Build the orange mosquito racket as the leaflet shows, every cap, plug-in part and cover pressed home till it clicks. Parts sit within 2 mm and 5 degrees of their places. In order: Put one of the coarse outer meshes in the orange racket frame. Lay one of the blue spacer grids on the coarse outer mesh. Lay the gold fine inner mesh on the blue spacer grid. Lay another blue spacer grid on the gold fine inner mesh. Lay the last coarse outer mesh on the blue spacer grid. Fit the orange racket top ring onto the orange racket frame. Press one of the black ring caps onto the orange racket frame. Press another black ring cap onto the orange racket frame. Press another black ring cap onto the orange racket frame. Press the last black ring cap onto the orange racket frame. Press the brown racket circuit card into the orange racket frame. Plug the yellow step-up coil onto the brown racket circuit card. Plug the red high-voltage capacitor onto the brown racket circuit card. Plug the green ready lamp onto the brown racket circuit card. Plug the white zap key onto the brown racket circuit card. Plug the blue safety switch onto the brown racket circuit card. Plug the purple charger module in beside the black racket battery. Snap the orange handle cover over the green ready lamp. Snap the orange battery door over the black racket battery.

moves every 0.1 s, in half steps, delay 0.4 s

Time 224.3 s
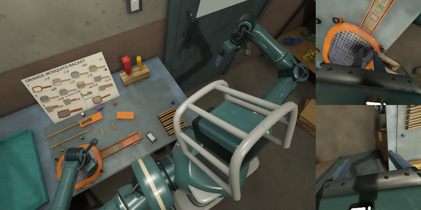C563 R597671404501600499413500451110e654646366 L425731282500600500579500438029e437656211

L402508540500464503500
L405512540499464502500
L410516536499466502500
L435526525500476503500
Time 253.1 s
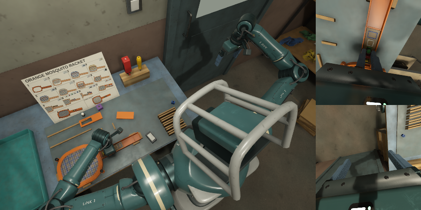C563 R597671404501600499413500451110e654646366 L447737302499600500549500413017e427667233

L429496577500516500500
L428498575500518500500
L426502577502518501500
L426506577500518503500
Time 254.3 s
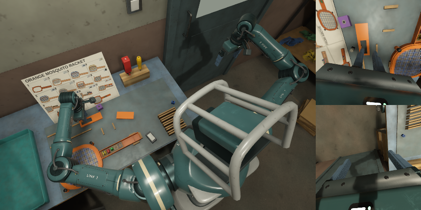C563 R597671404501600499413500451110e654646366 L407725342501600499520499402025e425669270

L495540503
L497522500
hold
hold
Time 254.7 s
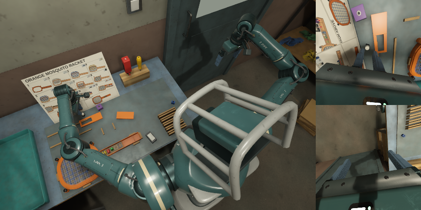C563 R597671404501600499413500451110e654646366 L397732353500600499511499401025e431672287

hold
L500500500
hold
hold
L500512500500504500497
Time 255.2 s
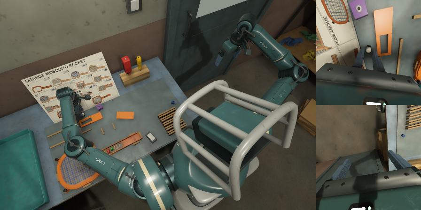C563 R597671404501600499413500451110e654646366 L396738353500600499511499401025e432674289

L501522498498508499500
L503524500
L500520500
L500518500
L500516500
L500510500
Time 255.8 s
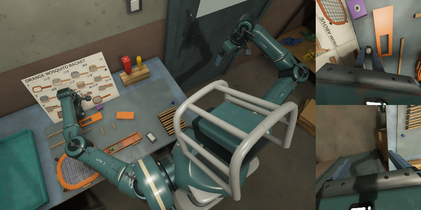C563 R597671404501600499413500451110e654646366 L396740353500600499508499400022e432675289

hold
hold
L500500500500500500478
hold
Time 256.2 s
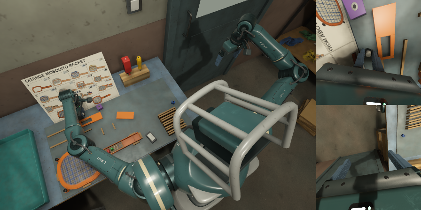C563 R597671404501600499413500451110e654646366 L396744353500600499507499400022e433677290

hold
hold
hold
hold
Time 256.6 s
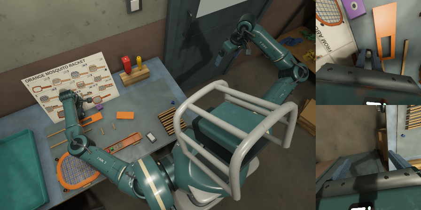C563 R597671404501600499413500451110e654646366 L396745353500600499507499400015e434677290

L500476500
L504452498
L517436485502496501500
L532436469500492500500
L551458451498488499500
L567486438498484499500
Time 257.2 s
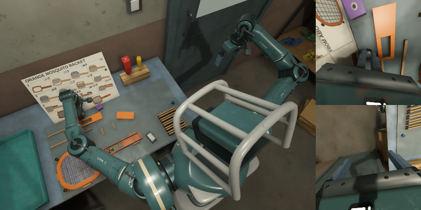C563 R597671404501600499413500451110e654646366 L396743353500600499507499400014e433676290

L575502432500482500500
L577506428500482497500e484490421
L577506428500482497500e490490426
L576506430498482499500
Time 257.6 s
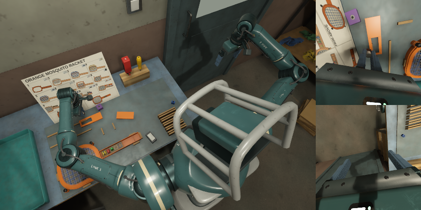C563 R597671404501600499413500451110e654646366 L403730347499600499513499401014e427671277

L576508430498482499500
L576508430498482499500
L577508431500482497500
L576508433500482497500
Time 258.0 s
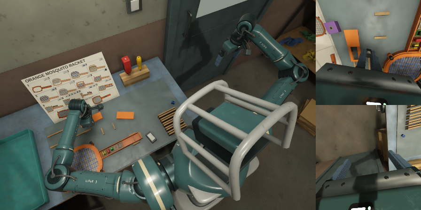C563 R597671404501600499413500451110e654646366 L420731333499600499526500403014e424670259

L571510433498484499500
L566514440498486499500
L546524458500490500500
L526530477500494500500
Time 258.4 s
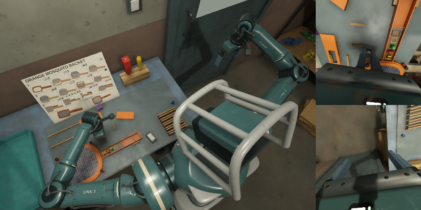C563 R597671404501600499413500451110e654646366 L437732318499600499538500408014e424669246

L510520490
hold
L500502500
hold
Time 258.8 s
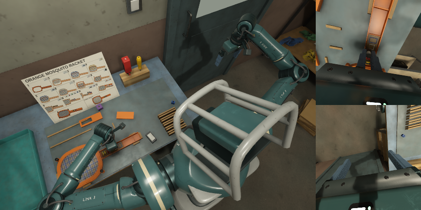C563 R597671404501600499413500451110e654646366 L451735306499600499548500412014e425669238

hold
hold
hold
L500506500
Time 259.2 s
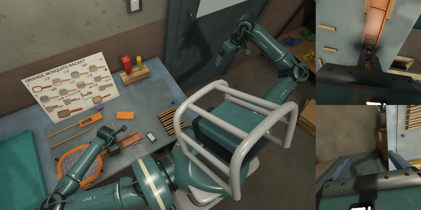C563 R597671404501600499413500451110e654646366 L452738305499600499549500413014e426669237

L500514500501498498500
L500516500
L497512500
L499512502
L500514500
L500516500
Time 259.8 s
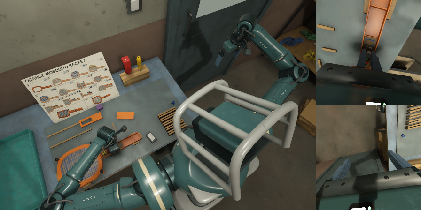C563 R597671404501600499413500451110e654646366 L452740305500600499549499413014e426670237

L500520500
L500526500
L500532500
hold
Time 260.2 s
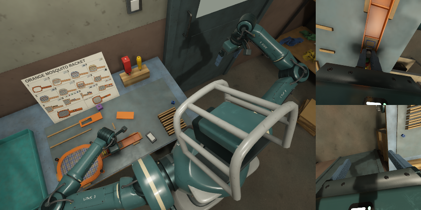C563 R597671404501600499413500451110e654646366 L452742305500600499549500413014e426670238

hold
hold
hold
hold
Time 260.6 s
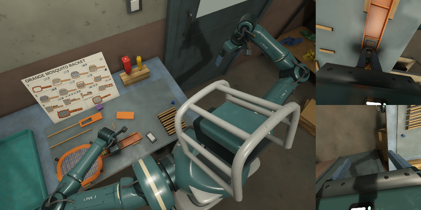C563 R598671403500600499413500451110e654646366 L452742305499600499549500413014e426670238

L500522500
L498512499
L500504500
L500496500
L500494500
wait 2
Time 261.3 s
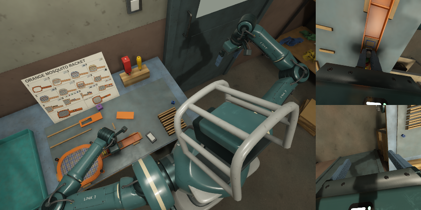C563 R598671404501600499413500451110e654646366 L452742305500600499549500413014e426671238

hold
hold
hold
hold
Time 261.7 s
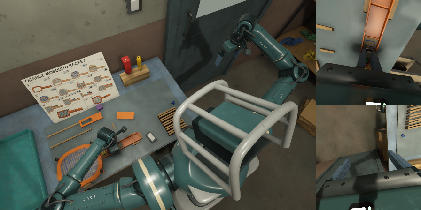C563 R597671404501600499413500451110e654646366 L452741305500600499549500413014e426670237

L500502500
L500504500500500500510
L499504502500500500504
hold
L500500500
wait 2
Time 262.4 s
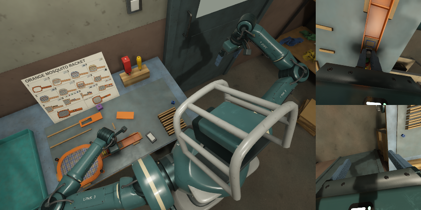C563 R597671404501600499413500451110e654646366 L452742305500600499549499413018e426670237

hold
L500474500
L505450504500498500517
L529452525500492500500
L556466549500484500500e490512577
L573482563497480500500e492522606
